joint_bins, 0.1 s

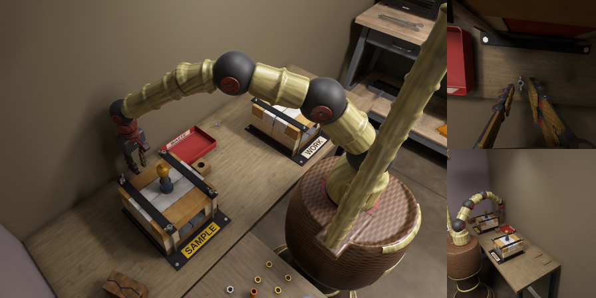R joints -34 48 21 56 0 54 22, 664 426 54, 1 1 -100, -21 98 0, 30. Torso joints 276. Base. Camera -110 685 981, 50 -45 -74, -67 -74 0

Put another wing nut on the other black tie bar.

128 130 129 128 128 126 128 58 128 128 128 128
